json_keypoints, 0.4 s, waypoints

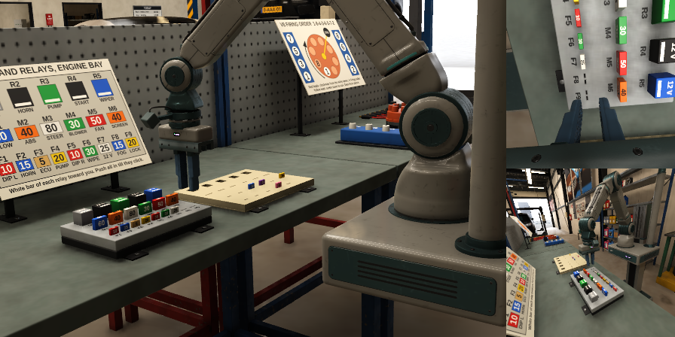R 530 143 940, 0 0 -100, 100 -2 0, 20. Base. Camera -342 1062 1247, 59 -78 -22, -80 -60 -4
{"arm": {"points": [529.7, 143.5, 1059.5, 509.4, 143.5, 939.6, 549.7, 142.7, 939.5]}, "base": [0.0, 0.0, 0.000]}

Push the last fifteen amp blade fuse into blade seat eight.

{"arm": {"points": [543.1, -21.5, 1062.7, 522.6, -21.6, 942.7, 562.9, -22.3, 942.6]}}
